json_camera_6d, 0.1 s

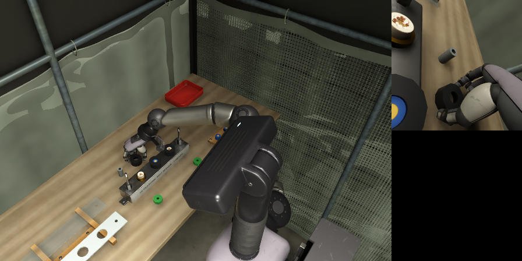R -219 106 1256, 1 71 71, -99 12 -11, 28, tips 12 11 104, 11 66 105, 5 38 52, -9 36 46. Base. Camera 977, -1 -71 -71
{"arm": {"position": [-0.219, 0.106, 1.256], "rotation": [0.161, 0.698, -0.698, -0.987, 0.118, -0.110], "gripper": 0.028, "thumb": [0.012, 0.011, 0.104], "index": [0.011, 0.066, 0.105], "middle": [0.005, 0.038, 0.052], "ring": [-0.009, 0.036, 0.046]}, "base": [0.000, 0.000, 0.000]}

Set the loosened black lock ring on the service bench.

{"arm": {"position": [-0.219, 0.106, 1.256], "rotation": [0.161, 0.698, -0.698, -0.987, 0.118, -0.110], "gripper": 0.037, "thumb": [0.012, 0.005, 0.104], "index": [0.012, 0.073, 0.105], "middle": [0.005, 0.037, 0.056], "ring": [-0.009, 0.035, 0.049]}, "base": [0.000, 0.000, 0.000]}
